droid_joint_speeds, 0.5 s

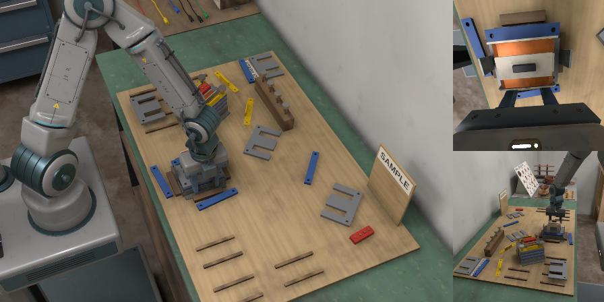R joints -33 29 -50 133 41 34 42, 413 -59 51, 0 0 -100, 100 -1 0, 46. Torso joints 457. Base. Camera 144 -849 1138, 25 61 -76, 92 -39 -1

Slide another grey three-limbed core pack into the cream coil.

[-0.02, -0.08, -0.08, -0.06, -0.19, 0.09, -0.07, 0.74, 0.000, 0.000, 0.000, 0.002]
